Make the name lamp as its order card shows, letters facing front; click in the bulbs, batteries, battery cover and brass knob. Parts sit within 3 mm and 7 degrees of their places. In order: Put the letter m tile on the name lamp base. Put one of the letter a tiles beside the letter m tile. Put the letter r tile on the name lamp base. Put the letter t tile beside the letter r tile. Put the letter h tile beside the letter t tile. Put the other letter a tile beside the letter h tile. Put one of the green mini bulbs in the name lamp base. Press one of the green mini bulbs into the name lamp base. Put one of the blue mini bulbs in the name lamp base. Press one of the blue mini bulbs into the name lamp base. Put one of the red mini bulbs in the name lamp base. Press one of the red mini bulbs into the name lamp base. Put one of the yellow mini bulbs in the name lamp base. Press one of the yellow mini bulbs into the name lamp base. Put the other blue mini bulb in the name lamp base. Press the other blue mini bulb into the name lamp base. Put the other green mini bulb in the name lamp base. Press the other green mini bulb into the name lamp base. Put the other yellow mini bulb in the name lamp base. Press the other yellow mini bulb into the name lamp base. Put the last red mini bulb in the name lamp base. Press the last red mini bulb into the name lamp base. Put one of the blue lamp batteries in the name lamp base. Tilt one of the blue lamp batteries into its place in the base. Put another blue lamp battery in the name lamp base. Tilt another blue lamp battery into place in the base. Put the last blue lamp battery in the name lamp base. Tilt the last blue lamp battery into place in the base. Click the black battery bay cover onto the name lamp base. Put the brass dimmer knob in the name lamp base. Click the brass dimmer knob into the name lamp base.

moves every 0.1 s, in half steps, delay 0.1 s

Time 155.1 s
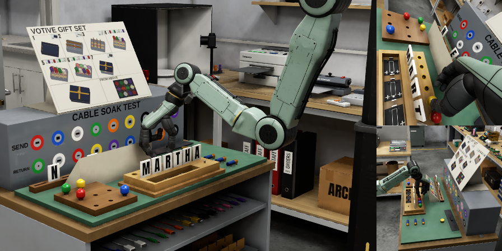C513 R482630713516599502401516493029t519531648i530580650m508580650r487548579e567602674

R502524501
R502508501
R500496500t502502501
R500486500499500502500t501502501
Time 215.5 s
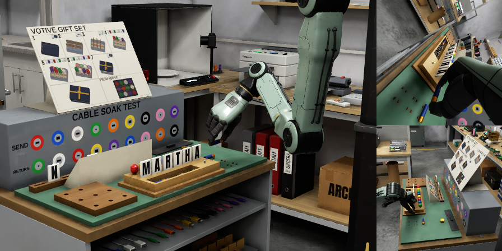C513 R528626740469589534433504426027t520524648i519587650m508553579r487549571e587606672

R452478417504498495500
R449486414505498497500
R447496411505500497500r500501499
R449506412503500497500
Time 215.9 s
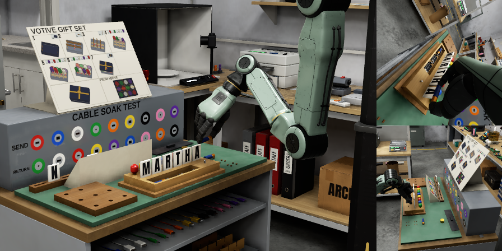C513 R517620722472589537433510426027t520524648i519587650m508554576r487550568e589607663

R455518420502498499500
R461532434502498499500
R471546452502498499500
R481554467
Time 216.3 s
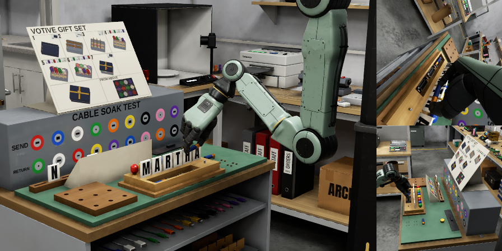C513 R508622706475588540434514427027t520524648i519587650m508554576r487551567e593607655

R491552483500500500500
R497542495
R500524500
hold
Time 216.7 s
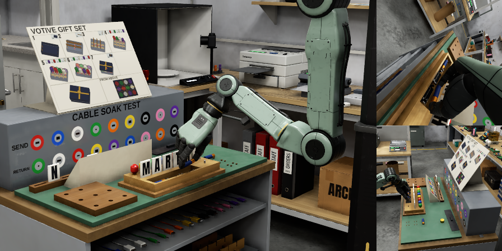C513 R505634700476588541434516427027t520524648i519587650m508554576r487551567e598607652

hold
hold
R500500500500498500500
R500504500500494500500
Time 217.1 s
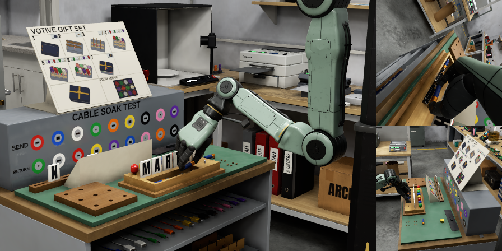C513 R505635700476588541434516427027t520524648i519587650m508554576r487551567e598607652

R499506502500492500500
R499506502
R500506500
R501508498
